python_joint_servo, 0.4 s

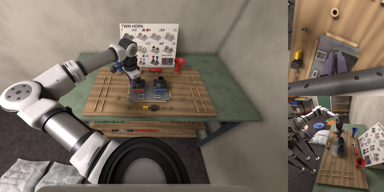R joints -66 98 86 113 81 90 8, 688 68 959, 0 0 -100, 82 57 0, 9. Torso joints 639. Base. Head 0 52. Camera 245 0 1423, 61 0 -79, 0 -100 0
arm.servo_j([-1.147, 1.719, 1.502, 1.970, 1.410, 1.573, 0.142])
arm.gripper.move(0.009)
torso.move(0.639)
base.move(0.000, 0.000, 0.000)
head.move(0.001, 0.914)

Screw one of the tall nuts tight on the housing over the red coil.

arm.servo_j([-1.145, 1.673, 1.473, 1.968, 1.438, 1.617, 1.096])
arm.gripper.move(0.006)
